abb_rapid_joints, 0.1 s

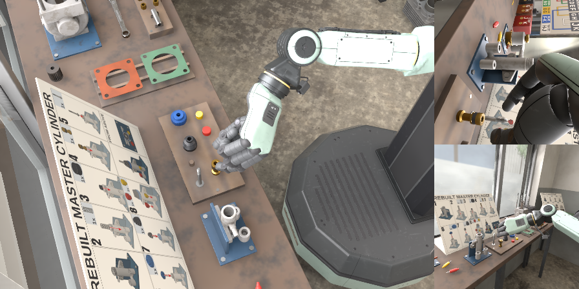R joints 11 -12 112 48 -60 -115, 553 47 93, 75 -9 -66, 18 98 7, 17, tips 19 31 148, 20 81 150, 8 52 90, -13 48 80. Torso joints 700. Camera 683 504 985, -13 -47 -87, -96 27 -1
MoveAbsJ [10.8,-11.6,111.8,47.6,-60.2,-115.4], vmax, fine, tool0;
g_MoveTo 16.8;
Set_thumb [19.3,31.0,148.4];
Set_index [20.3,81.2,149.6];
Set_middle [8.3,52.5,89.5];
Set_ring [-13.2,48.5,79.8];
Set_torso [699.9];

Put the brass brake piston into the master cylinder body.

MoveAbsJ [10.8,-11.5,110.7,48.0,-59.5,-116.1], vmax, fine, tool0;
g_MoveTo 16.2;
Set_thumb [19.4,31.1,148.4];
Set_index [20.2,80.9,149.5];
Set_middle [8.2,52.2,89.0];
Set_ring [-13.2,48.5,79.9];
